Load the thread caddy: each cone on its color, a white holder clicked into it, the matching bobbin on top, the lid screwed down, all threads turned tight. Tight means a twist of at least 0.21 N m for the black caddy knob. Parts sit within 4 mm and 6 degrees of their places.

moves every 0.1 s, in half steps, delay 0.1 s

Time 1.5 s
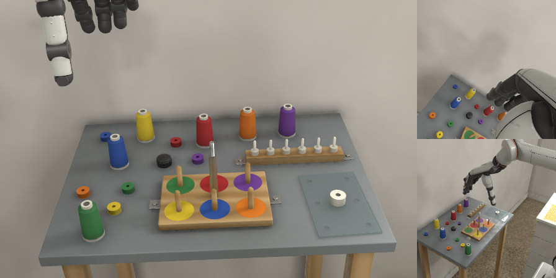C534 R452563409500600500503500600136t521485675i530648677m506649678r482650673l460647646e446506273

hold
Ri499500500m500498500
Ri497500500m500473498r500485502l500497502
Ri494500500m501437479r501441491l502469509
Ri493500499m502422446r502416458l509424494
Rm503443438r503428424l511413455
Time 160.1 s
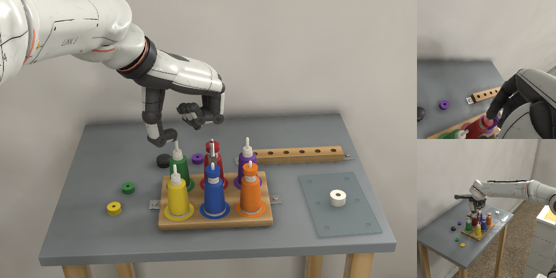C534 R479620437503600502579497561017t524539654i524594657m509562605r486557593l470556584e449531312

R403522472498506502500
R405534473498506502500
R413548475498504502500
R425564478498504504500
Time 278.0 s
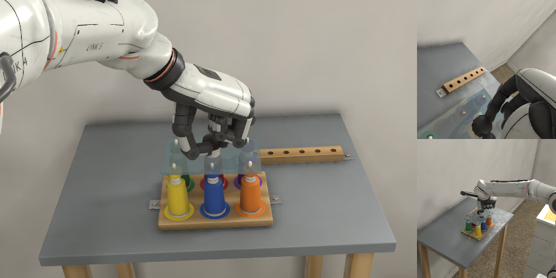C534 R495624429500600502593499536004t517548652i527584655m509564589r485561579l469559573e451531313

R500500500500500500500
hold
hold
hold
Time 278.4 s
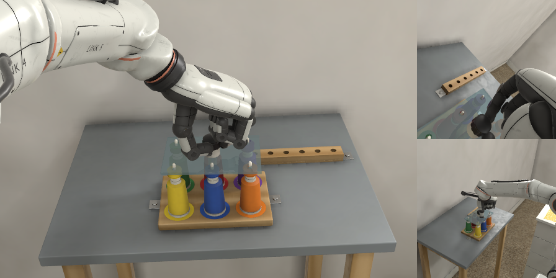C534 R495624429500600502593499536004t519548652i528583654m509564589r485561579l469559573e451531312

R500500500500500500500
hold
Rt506518493i501483492r501500500l500500499
Rr502500500l499500499
Rt506519492i503483492r501500500
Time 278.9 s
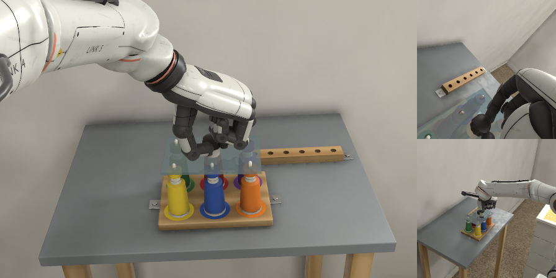C534 R496624429500600503593499536003t519548652i527582654m509564589r486561579l469560572e451531312

R496498502t504507497i501492496
Rt502496501i500502501r499500500l501500501
Rt501494501i499504501
Rt502494501i500504501
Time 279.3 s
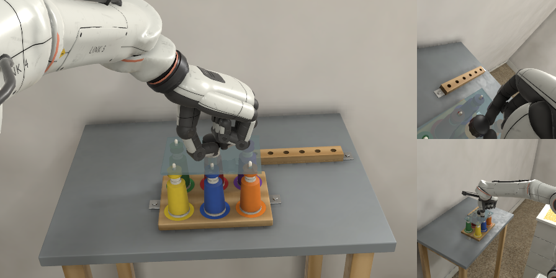C534 R496624429500600503593499536000t518552651i526580654m509564589r487561579l468559572e451531312

Rt502495501i499504500
Rt502496501i499503500
Rt503490502i498510500m500499505r500498503l500499502
Rt505487501i498512501m500499508r500499505l501497507
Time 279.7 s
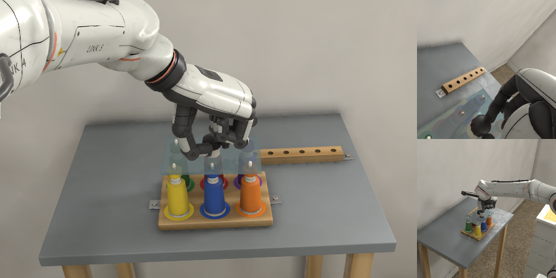C534 R495624429500600503593499536008t518545653i526585654m509564589r486561580l468559572e451531312

Rt505488502m500501510r500495507l501498505
Rt503496501i499505502m500500509r500498509l501498507
Rt501501500i500502501m500499508r499500505l501499506
Rt500503500r500501505
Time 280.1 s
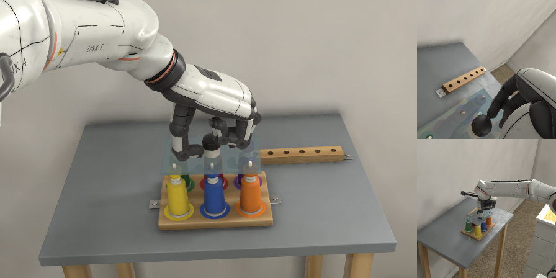C534 R495624429500600502593499536026t523532655i524597656m509563600r486557587l469557579e451531313

Rr500500503
Rm500500501l501500502
Rr500499502
hold
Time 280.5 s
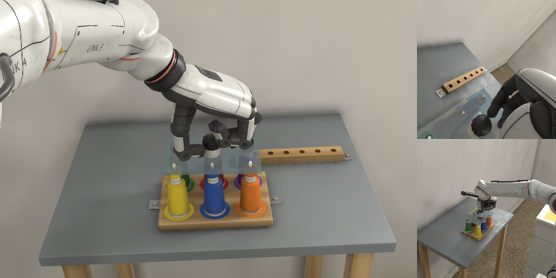C534 R495624429500600502593499536023t523535655i524598656m509562605r486557593l470556584e451531313

R498496502498492500500r500500501
R491494512496478498500
R489494513496468498500
R494496508500464498500
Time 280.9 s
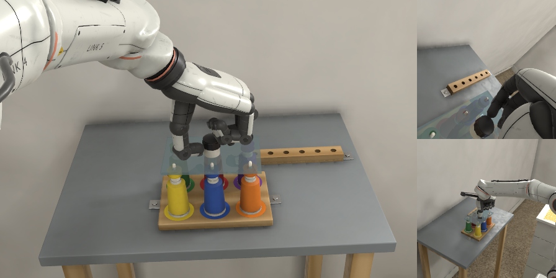C534 R494624431501600500589499546023t523535655i524598656m509562605r486557594l470556585e451531312

R500496500502464500500
R502498498500464502500
R502498498500464502500
R500498498502464500500
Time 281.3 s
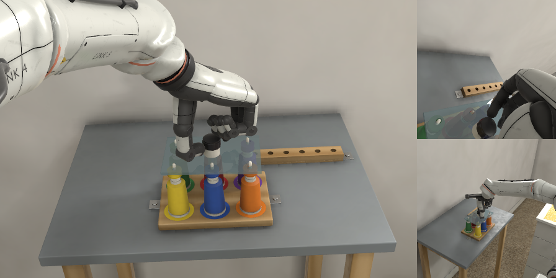C534 R494623432501600499573500568023t523535655i524598656m509562605r486557594l470556585e452530309

R502498498502464500500
R502498498502464502500
R502498500502464502500
R502498500502464500500
